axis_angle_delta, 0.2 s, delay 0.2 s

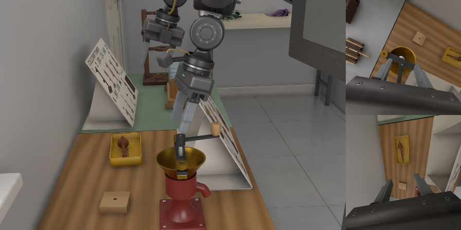R 472 -331 313, 31 -6 -95, -95 -2 -31, 58. L 474 -27 257, 32 0 -95, 2 -100 0, 58. Base. Camera 683 793 618, -21 -90 -38, -97 24 -3

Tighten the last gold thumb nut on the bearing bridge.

right position: 0.0 0.0 0.0
left position: -1.4 0.1 6.0; rotation: 0.43 0.89 0.14 0.1
base: 0.0 0.0 0.0
